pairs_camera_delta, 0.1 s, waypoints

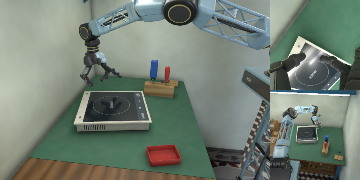R -207 -45 1052, 5 88 47, 83 -30 47, 43, tips 0 -42 168, 30 124 157, 0 25 160, -30 125 157. Base. Camera 557, 4 -90 -43

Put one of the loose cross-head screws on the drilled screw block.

position x=-55 y=+37 z=-9 rotation rx=-0.2 ry=+6.5 rz=+3.2 grip=-19 thumb thumb_x=+0 thumb_y=+13 thumb_z=-10 index index_x=+0 index_y=+0 index_z=+0 middle middle_x=+0 middle_y=-7 middle_z=+0 ring ring_x=+0 ring_y=+0 ring_z=+0 | base forward=+0 left=+0 turn_left=+0.0
